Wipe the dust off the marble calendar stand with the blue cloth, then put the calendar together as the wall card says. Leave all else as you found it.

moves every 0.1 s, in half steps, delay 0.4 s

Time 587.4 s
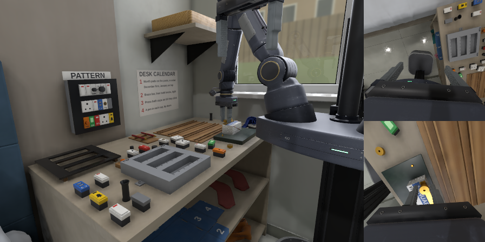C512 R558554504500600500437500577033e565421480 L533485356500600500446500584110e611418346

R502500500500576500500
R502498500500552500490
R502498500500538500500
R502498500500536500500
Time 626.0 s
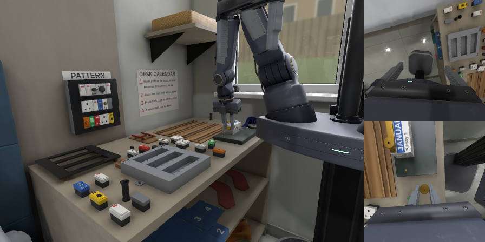C512 R554552472516597520578500438024e547423430 L534485356500600500446500584110e611418346

R536498606
R532500596
R529504580
R521508555
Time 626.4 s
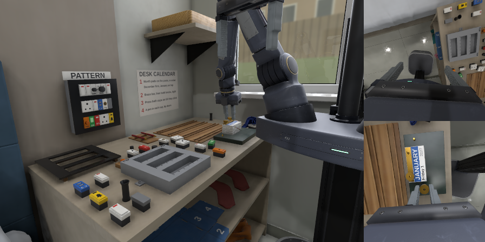C512 R561547495516597520578500438024e550420450 L533485356500600500446500584110e611418346

R514510529
R505508510
R502506502
hold
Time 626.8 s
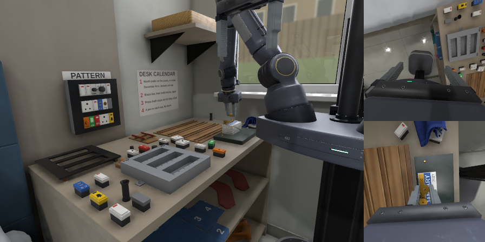C512 R567548514516597520578500438024e552422466 L533485356500600500446500584110e611418346

hold
hold
R502502500
R502506500
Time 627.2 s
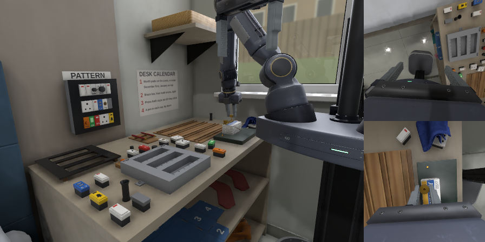C512 R569550518516596521578500438024e551424471 L533485356500600500446500584110e611418346

R504508500
R502508500
R502506500
R502506500
